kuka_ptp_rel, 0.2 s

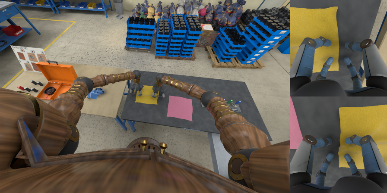R joints 23 55 -96 73 55 -78 12, 686 -51 820, 1 -6 -100, 70 71 -4, 67, tips 0 -43 178, 44 -1 178, 0 44 178, -39 0 178. L joints 38 60 -105 79 59 -73 5, 686 192 820, 0 6 -100, -70 71 4, 63, tips 0 42 179, 49 4 178, 0 -41 179, -41 0 179. Torso joints 515. Base. Camera 104 11 1743, 50 7 -86, 15 -99 0

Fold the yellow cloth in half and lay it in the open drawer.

R: PTP_REL {A1 -0.58, A2 0.03, A3 0.31, A4 -0.66, A5 0.13, A6 0.11, A7 -0.16}
R: GRIP(60.4)
R: SET_thumb({thumb_x 0.0, thumb_y 2.4, thumb_z 0.0})
R: SET_index({index_x -2.1, index_y -0.2, index_z -0.1})
R: SET_middle({middle_x 0.0, middle_y -2.3, middle_z 0.0})
R: SET_ring({ring_x 1.8, ring_y 0.0, ring_z -0.1})
L: PTP_REL {A1 -0.56, A2 -0.08, A3 0.28, A4 -0.56, A5 0.08, A6 0.03, A7 -0.08}
L: GRIP(56.3)
L: SET_thumb({thumb_x 0.0, thumb_y -2.4, thumb_z 0.0})
L: SET_index({index_x -2.6, index_y 0.2, index_z -0.4})
L: SET_middle({middle_x -0.4, middle_y 2.3, middle_z 0.0})
L: SET_ring({ring_x 2.8, ring_y 0.0, ring_z 0.0})
